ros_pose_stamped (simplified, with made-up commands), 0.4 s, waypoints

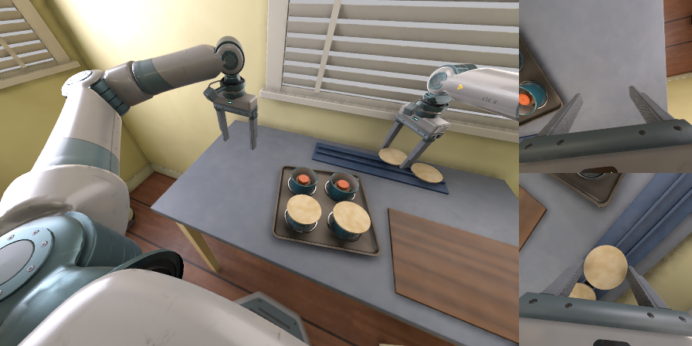R 779 -189 79, 0 -1 -100, 79 61 0, 91. L 544 329 127, 0 0 -100, 0 100 0, 103. Base. Camera 128 37 503, 61 31 -73, 45 -89 0
right_pose: {position: {x: 0.7788, y: -0.1892, z: 0.0790}, orientation: {x: 0.439, y: 0.899, z: -0.002, w: 0.003}}
right_gripper: {position: 0.0914}
left_pose: {position: {x: 0.5441, y: 0.3288, z: 0.1269}, orientation: {x: 0.000, y: 1.000, z: -0.002, w: 0.002}}
left_gripper: {position: 0.1026}
base: {forward: 0.0000, left: 0.0000, turn_left: 0.000}

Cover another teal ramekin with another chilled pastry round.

right_pose: {position: {x: 0.6667, y: -0.0569, z: 0.0897}, orientation: {x: 0.439, y: 0.898, z: 0.000, w: 0.000}}
right_gripper: {position: 0.0903}
left_pose: {position: {x: 0.5441, y: 0.3291, z: 0.1268}, orientation: {x: 0.000, y: 1.000, z: -0.002, w: 0.002}}
